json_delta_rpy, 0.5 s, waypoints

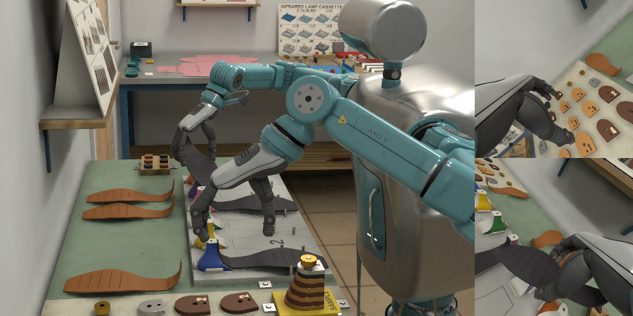R 523 -245 105, -4 13 -99, 93 37 1, 63, tips 15 3 124, 24 84 125, 7 77 125. L 496 382 207, 0 0 -100, -100 -1 0, 80, tips 15 1 124, 24 -94 125, 6 -94 125. Base. Camera 597 1209 602, -12 -94 -32, -99 12 2

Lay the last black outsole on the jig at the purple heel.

{"right": {"position": {"x": -81.8, "y": 21.8, "z": -11.8}, "rotation": {"roll": 0.3, "pitch": 0.8, "yaw": 40.4}, "grip": 0.48, "thumb": {"thumb_x": 0.0, "thumb_y": 7.1, "thumb_z": 1.0}, "index": {"index_x": 0.0, "index_y": -1.5, "index_z": 0.0}, "middle": {"middle_x": 0.0, "middle_y": -5.4, "middle_z": -0.5}}, "left": {"position": {"x": 0.0, "y": 0.1, "z": -0.1}, "grip": 0.84, "thumb": {"thumb_x": 0.0, "thumb_y": 0.3, "thumb_z": 0.3}, "index": {"index_x": 0.0, "index_y": 0.1, "index_z": 0.0}, "middle": {"middle_x": -0.1, "middle_y": 0.4, "middle_z": -0.1}}, "base": {"forward": 0.0, "left": -0.4, "turn_left": 0.0}}
